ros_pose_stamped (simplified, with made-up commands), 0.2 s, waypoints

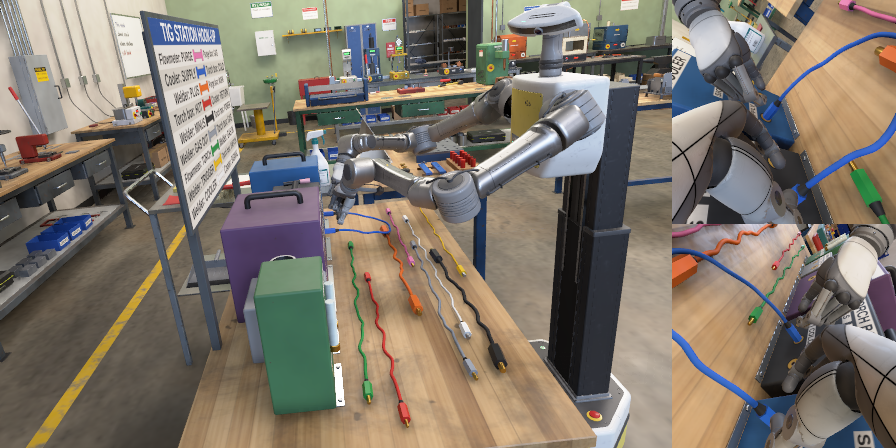R 726 -209 98, 42 0 -91, 9 100 4, 13, tips 16 30 122, 18 72 124, 7 47 74, -11 44 64. L 722 -39 96, 38 0 -93, -9 100 -3, 13, tips 16 -30 122, 18 -71 123, 7 -48 74, -11 -44 66. Base. Camera 748 1433 650, -1 -93 -36, -99 5 -9
right_pose: {position: {x: 0.7259, y: -0.2087, z: 0.0982}, orientation: {x: 0.047, y: 0.975, z: 0.010, w: 0.216}}
right_gripper: {position: 0.0134}
right_thumb: {thumb_x: 0.0163, thumb_y: 0.0300, thumb_z: 0.1225}
right_index: {index_x: 0.0180, index_y: 0.0719, index_z: 0.1235}
right_middle: {middle_x: 0.0070, middle_y: 0.0474, middle_z: 0.0739}
right_ring: {ring_x: -0.0109, ring_y: 0.0444, ring_z: 0.0639}
left_pose: {position: {x: 0.7223, y: -0.0386, z: 0.0956}, orientation: {x: -0.045, y: 0.980, z: -0.008, w: 0.191}}
left_gripper: {position: 0.0134}
left_thumb: {thumb_x: 0.0163, thumb_y: -0.0298, thumb_z: 0.1222}
left_index: {index_x: 0.0179, index_y: -0.0712, index_z: 0.1229}
left_middle: {middle_x: 0.0071, middle_y: -0.0476, middle_z: 0.0737}
left_ring: {ring_x: -0.0108, ring_y: -0.0445, ring_z: 0.0661}
base: {forward: 0.0000, left: 0.0000, turn_left: 0.000}

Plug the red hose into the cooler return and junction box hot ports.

right_pose: {position: {x: 0.6760, y: -0.2063, z: 0.1682}, orientation: {x: 0.124, y: 0.973, z: 0.011, w: 0.195}}
right_gripper: {position: 0.0153}
right_thumb: {thumb_x: 0.0156, thumb_y: 0.0292, thumb_z: 0.1224}
right_index: {index_x: 0.0178, index_y: 0.0733, index_z: 0.1236}
right_middle: {middle_x: 0.0070, middle_y: 0.0475, middle_z: 0.0798}
right_ring: {ring_x: -0.0110, ring_y: 0.0439, ring_z: 0.0712}
left_pose: {position: {x: 0.6724, y: -0.0362, z: 0.1656}, orientation: {x: -0.120, y: 0.978, z: -0.007, w: 0.172}}
left_gripper: {position: 0.0147}
left_thumb: {thumb_x: 0.0155, thumb_y: -0.0286, thumb_z: 0.1222}
left_index: {index_x: 0.0179, index_y: -0.0732, index_z: 0.1239}
left_middle: {middle_x: 0.0071, middle_y: -0.0466, middle_z: 0.0797}
left_ring: {ring_x: -0.0109, ring_y: -0.0435, ring_z: 0.0701}
base: {forward: 0.0002, left: 0.0000, turn_left: 0.000}
